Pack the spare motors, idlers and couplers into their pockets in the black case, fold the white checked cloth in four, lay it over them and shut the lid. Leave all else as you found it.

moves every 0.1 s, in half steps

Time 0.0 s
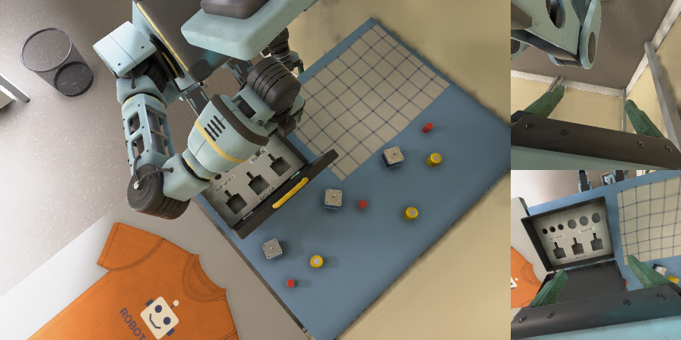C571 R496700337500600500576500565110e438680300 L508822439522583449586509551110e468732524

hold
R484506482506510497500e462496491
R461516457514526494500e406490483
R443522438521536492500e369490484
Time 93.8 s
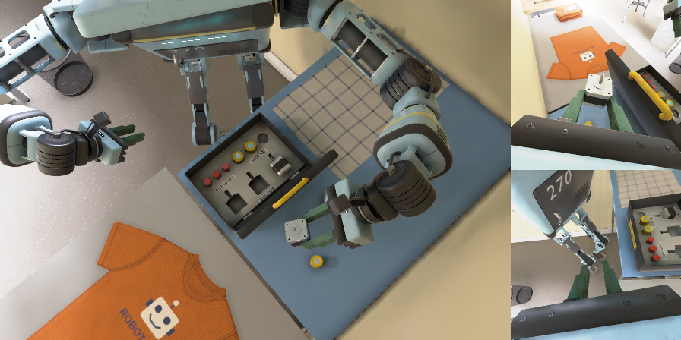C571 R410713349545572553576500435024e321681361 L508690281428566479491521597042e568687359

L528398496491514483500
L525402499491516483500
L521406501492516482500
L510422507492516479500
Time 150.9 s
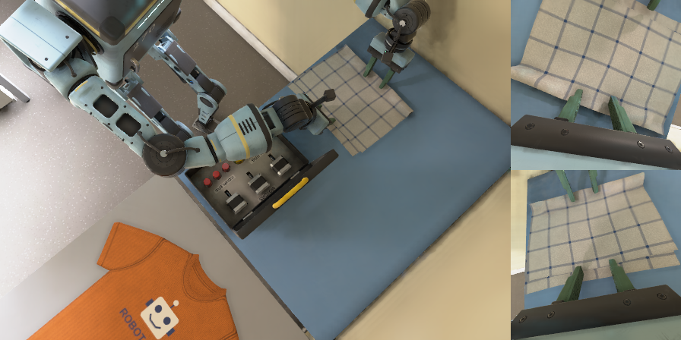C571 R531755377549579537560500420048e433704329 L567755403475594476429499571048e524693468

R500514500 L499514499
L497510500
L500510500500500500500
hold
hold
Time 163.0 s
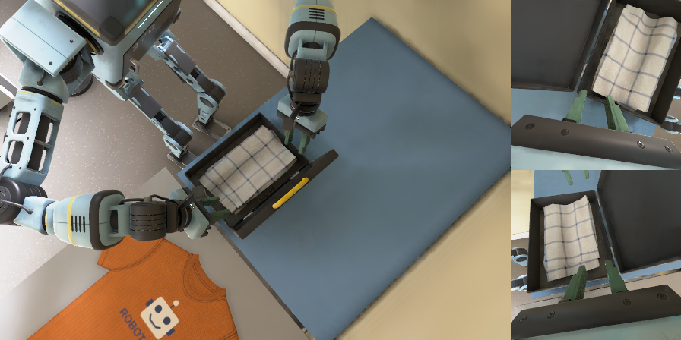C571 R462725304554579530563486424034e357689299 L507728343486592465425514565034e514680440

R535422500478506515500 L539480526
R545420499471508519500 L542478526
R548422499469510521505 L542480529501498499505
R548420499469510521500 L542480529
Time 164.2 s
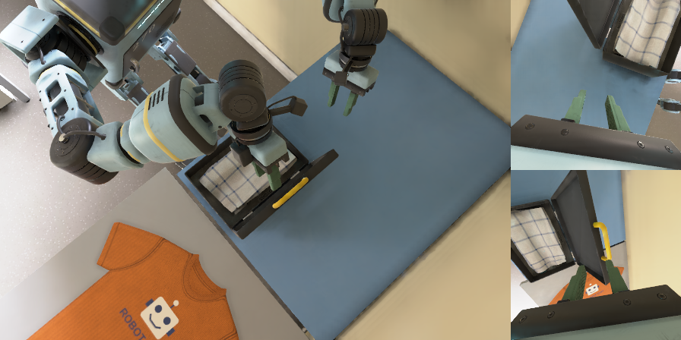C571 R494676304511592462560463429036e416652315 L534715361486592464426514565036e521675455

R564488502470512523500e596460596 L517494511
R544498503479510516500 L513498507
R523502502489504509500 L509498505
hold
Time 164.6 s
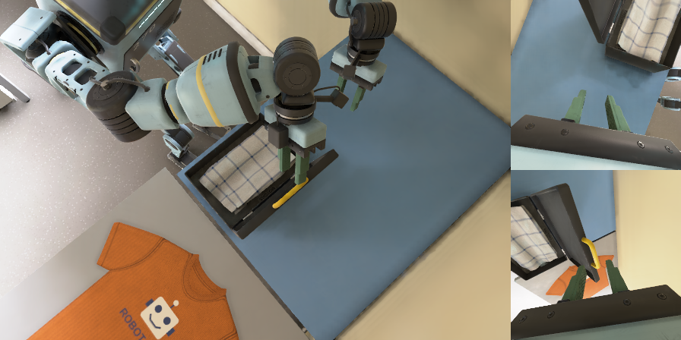C571 R504674305496585447560459431036e431646331 L537714364485592464426514565036e522674456

hold
R501502499500500500500
hold
hold
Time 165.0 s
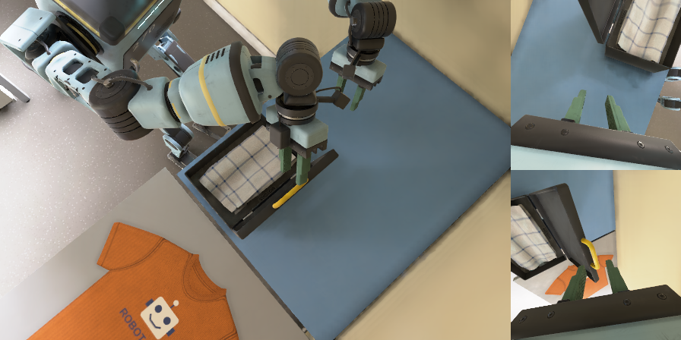C571 R504674305496585447560459431036e431647331 L537714363486592464426514565036e522674456

hold
hold
hold
R500502500
R501502499
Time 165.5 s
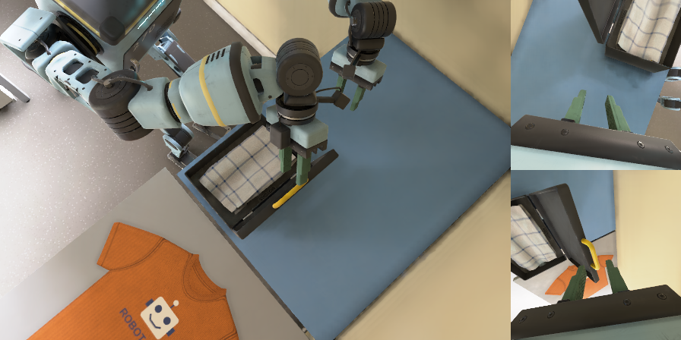C571 R504675305496585447560459431036e431647331 L537714363486592464426514565036e522674456

hold
hold
hold
R500506497
R498512493
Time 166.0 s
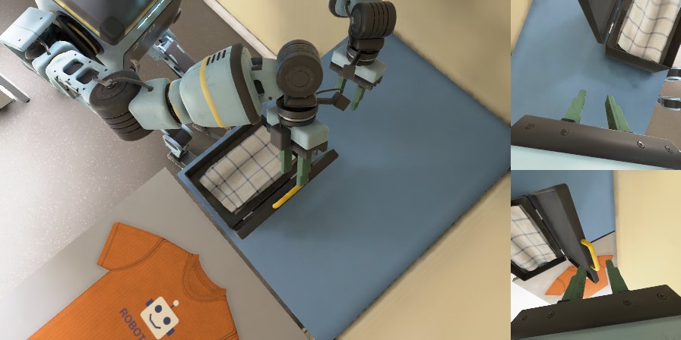C571 R504676304496585447560459431036e431647331 L537714363486592464426514565036e522674456

R498522484
R499530480
R498536479
R498534479
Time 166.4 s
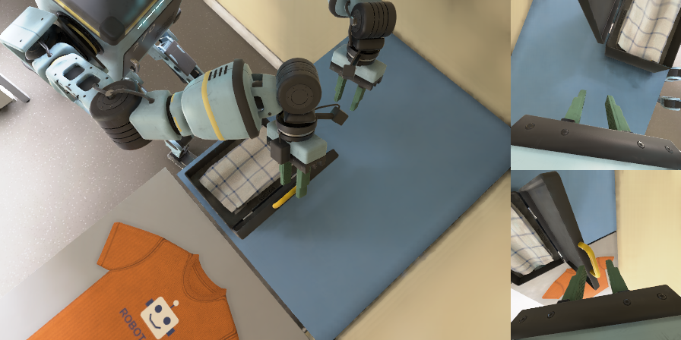C571 R504683300496585447560459431036e430650328 L537714363486592464426514565036e522674456

R498524484
R500516492
hold
hold
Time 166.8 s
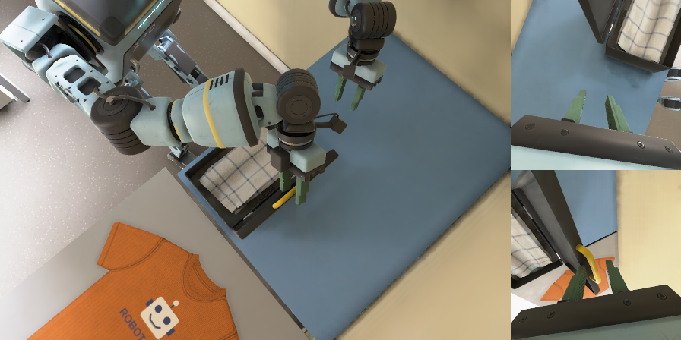C571 R503685298496585447560459431036e430652326 L537714363486592464426514565036e522674456

hold
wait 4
R493496507499500499479
R486494515
R479492522497500497500
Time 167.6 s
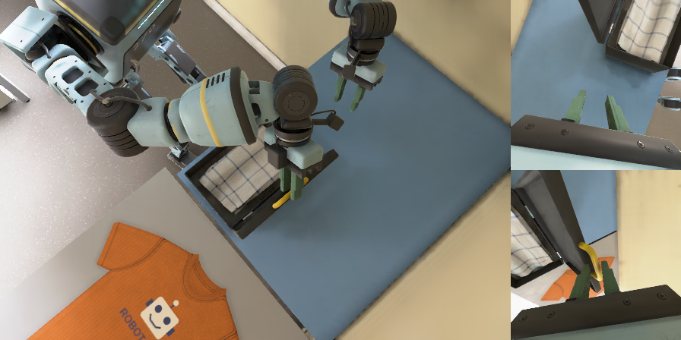C571 R502684300497584446560458431016e428651325 L537714363486592464426514565036e522674456

R475492529496500496500e471480484
R468492536494502497500e467470488
R463492545494502497500e467466491
R458496551494500495500e463464490
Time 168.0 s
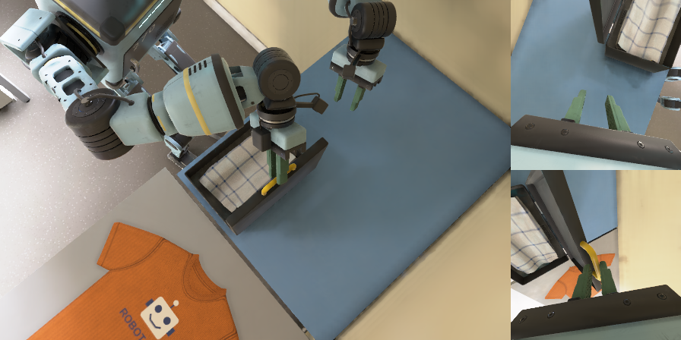C571 R495683308499582442558453433015e421645322 L537714363486592464426514565036e522674456

R453500552494500495500e466472490
R451506555493502496500
R449512559491502495500
R448520564491500495500
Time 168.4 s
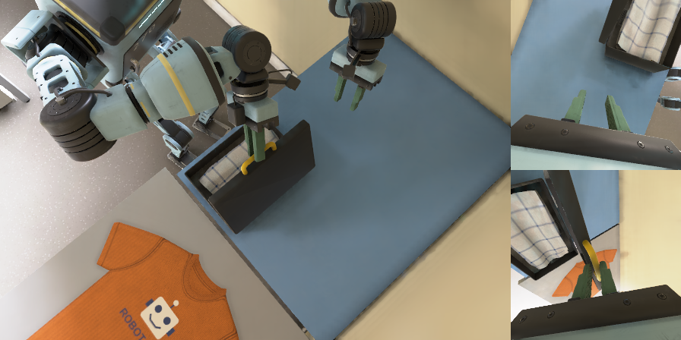C571 R484684320503578437555446436015e414641319 L537714363486592464426514565036e522675456

R448526564491500495500e485472508
R447534562491502495500e490470513
R447540562490502493500
R451550558490502493500
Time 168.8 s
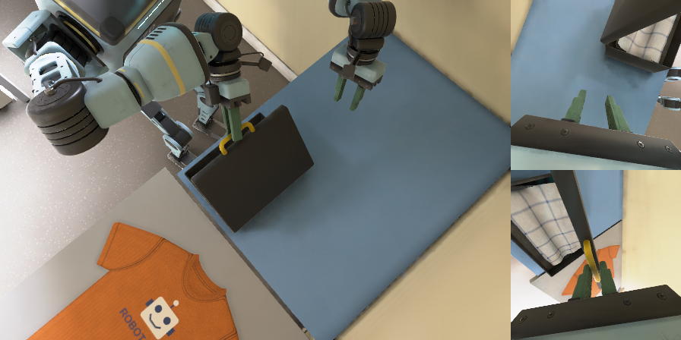C571 R472691334507572431552439440015e413637321 L537714364486592464426514565036e522675456

R456556555493502493500e525496521
R460562551493502493500e531486532
R463566545490502493500e541498533
R469568539491500495500
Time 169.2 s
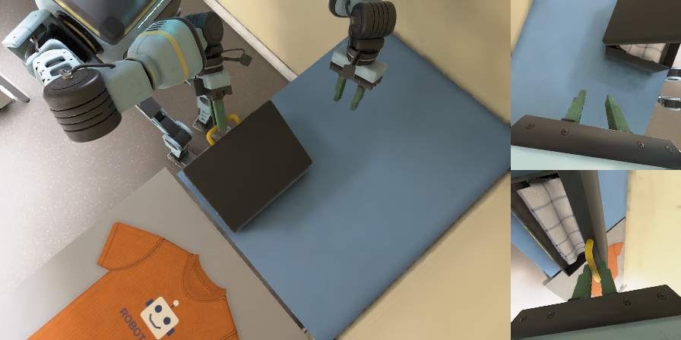C571 R463705345510567426547432445015e419636327 L537714364486592464426514565036e522674456

R474570533491500495500e552518535
R477568528493502493500e551506548
R481564523494502495500
R486562517493500496500
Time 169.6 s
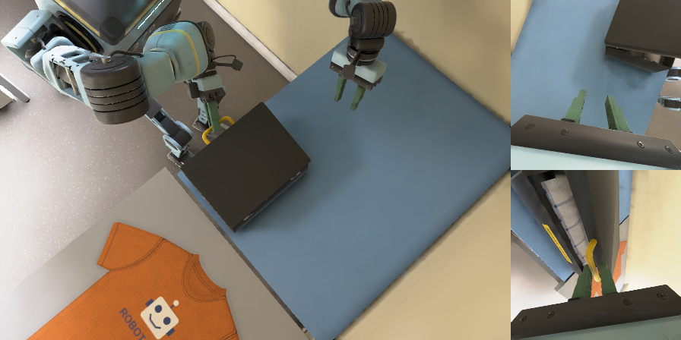C571 R458720351513561422544426449015e431640335 L537714364486592464426514565036e522674456

R489558512493500496500
R492550509496500496500
R495542506497500497500e526516528
R497532503497502497500e522504535
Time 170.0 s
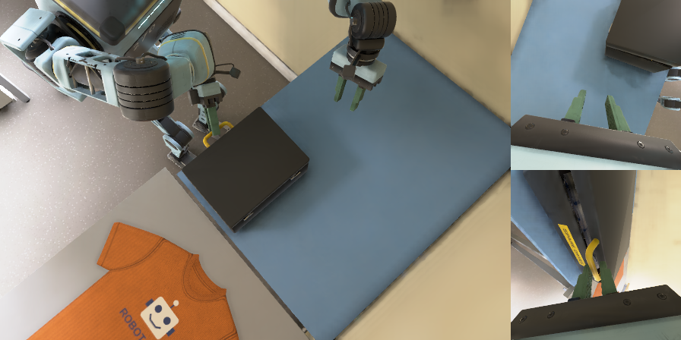C571 R456730353514558420542423452015e439648341 L537714363486592464426514565036e522674456

R500524503e516502526
R500522503499500499500e513510515
R499518501e510512510
R500512500
